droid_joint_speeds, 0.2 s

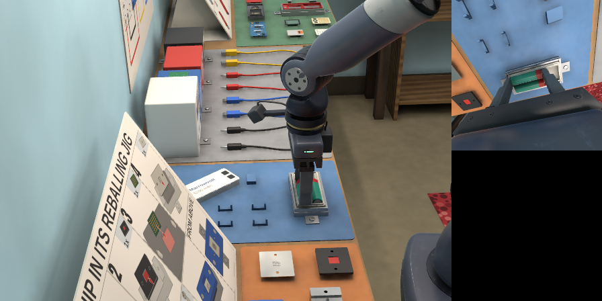R joints 28 19 114 0 47 -35, 341 -148 35, 1 -1 -100, 12 -99 1, 64. Torso joints 399. Camera 349 830 695, 11 -85 -51, -99 -11 -4

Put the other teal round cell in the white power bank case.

[0.00, 0.00, 0.00, 0.00, 0.00, 0.00, 0.28, 0.000]
